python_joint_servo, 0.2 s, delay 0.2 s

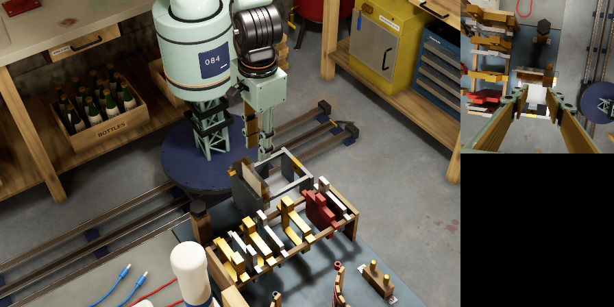R joints 15 35 102 -4 43 78, 769 -220 246, 1 -6 -100, -100 0 -1, 44. Torso joints 153. Base. Camera 1597 -715 1227, -62 31 -72, 52 85 -8
arm.servo_j([0.266, 0.603, 1.773, -0.078, 0.743, 1.366])
arm.gripper.move(0.044)
torso.move(0.153)
base.move(0.000, 0.000, 0.000)

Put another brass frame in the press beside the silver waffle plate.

arm.servo_j([0.142, 0.725, 1.529, -0.360, 0.879, 1.663])
